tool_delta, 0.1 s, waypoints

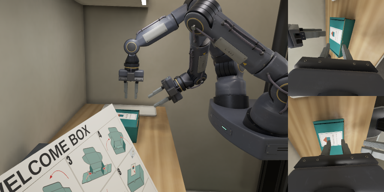R -52 259 968, 0 100 0, 100 0 -2, 34. L 53 270 940, -83 56 2, 56 83 -1, 40. Base. Camera 1222, 1 26 97, 100 -4 0

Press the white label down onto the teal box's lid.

R582493453500500500517 L500500500501500500500 B501500500
